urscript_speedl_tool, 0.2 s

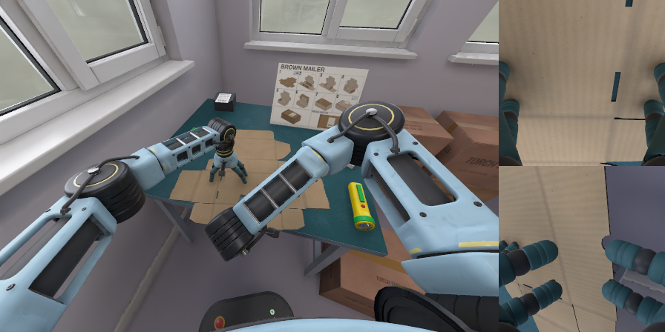R -6 482 225, 13 85 51, -20 53 -83, 31, tips 19 -24 109, 19 24 109, -19 24 109, -19 -24 109. L -84 519 423, 0 100 1, -100 0 6, 112, tips 19 67 131, 19 -67 131, -19 -67 131, -19 67 131. Base. Head -9 47. Camera 533, 0 73 68, 100 0 0

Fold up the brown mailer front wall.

speedl(in_tool([0.000, 0.014, 0.025, 0.00, 0.00, 0.00]), a=5) # right
rq_move(183) # right
set_thumb([0.000, 0.000, 0.000]) # right
set_index([0.000, 0.000, 0.000]) # right
set_middle([0.000, 0.000, 0.000]) # right
set_ring([0.000, 0.000, 0.000]) # right
speedl(in_tool([0.000, 0.000, 0.000, 0.00, 0.00, 0.00]), a=5) # left
rq_move(21) # left
set_thumb([0.000, -0.006, 0.005]) # left
set_index([0.000, 0.000, 0.000]) # left
set_middle([0.000, 0.000, 0.000]) # left
set_ring([0.000, 0.000, 0.000]) # left
set_base([0.000, 0.000, 0.00])
set_head([0.00, 0.00])
